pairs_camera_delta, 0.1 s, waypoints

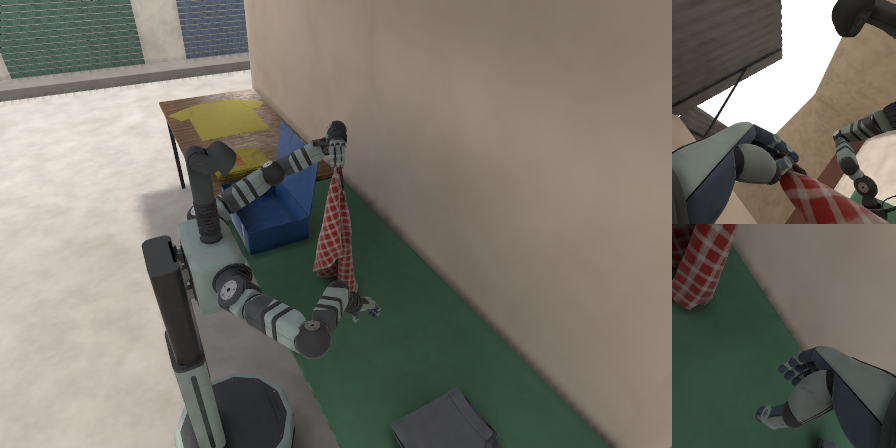R 96 318 1496, 5 78 63, 80 -41 44, 49, tips 13 9 105, 18 71 106, 3 70 105, -11 71 102. L -3 -193 1458, 1 97 -23, -4 23 97, 0, tips 12 -44 101, 20 -44 104, 3 -48 105, -11 -42 102. Base. Camera 1330, 2 -80 -59

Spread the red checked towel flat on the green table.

R: position x=+1 y=-31 z=-23 grip=-1 thumb thumb_x=+0 thumb_y=+0 thumb_z=-1 index index_x=+0 index_y=+0 index_z=+0 middle middle_x=+0 middle_y=+0 middle_z=+0 ring ring_x=+0 ring_y=-1 ring_z=+0 | L: position x=+1 y=-30 z=-23 rotation rx=+0.1 ry=-0.3 rz=-0.6 thumb thumb_x=+4 thumb_y=-17 thumb_z=-10 index index_x=-3 index_y=+12 index_z=-6 middle middle_x=+1 middle_y=+8 middle_z=-4 ring ring_x=+0 ring_y=+0 ring_z=+0 | base forward=+0 left=+0 turn_left=+0.0
